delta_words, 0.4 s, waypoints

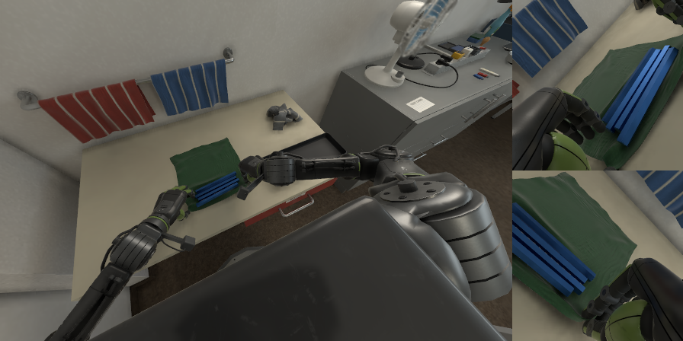R -26 533 299, -4 100 4, -63 -5 77, 0, tips 15 38 125, 23 49 125, 4 50 126, -13 47 121, -28 49 110. L -225 543 214, 3 94 33, -10 33 -94, 40, tips 14 -19 124, 21 -74 126, 4 -74 125, -13 -74 122, -27 -76 109. Base. Head -26 57. Camera 1348, 0 84 54, 100 0 0

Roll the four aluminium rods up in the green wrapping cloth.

R left 1 away 1t503525489i496486494m500493496r500500500l500500500 L away 4 tipnear 7 ccw 9 open 2t501501500i500500500m500500500r500500500l500500500 B499500500
